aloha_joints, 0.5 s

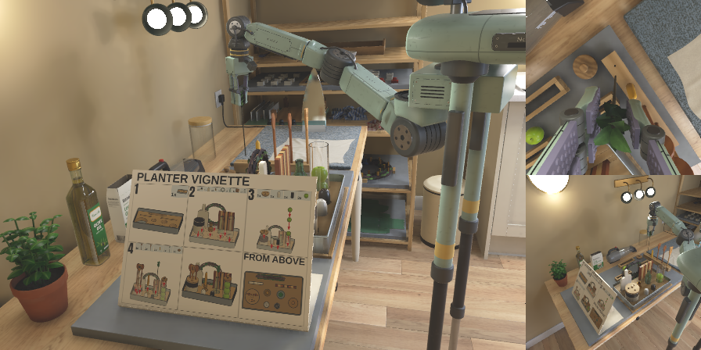R joints 30 114 -85 43 -77 106 -147, 877 -62 305, 8 1 -100, -27 -96 -3, 25. Torso joints 618. Base. Camera -116 1152 625, 56 -74 -37, -81 -58 -7
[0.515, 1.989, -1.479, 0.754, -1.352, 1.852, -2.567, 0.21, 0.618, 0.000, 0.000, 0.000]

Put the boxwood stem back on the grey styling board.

[0.469, 1.958, -1.507, 0.684, -1.384, 1.820, -2.607, 0.11, 0.618, 0.000, 0.000, 0.000]
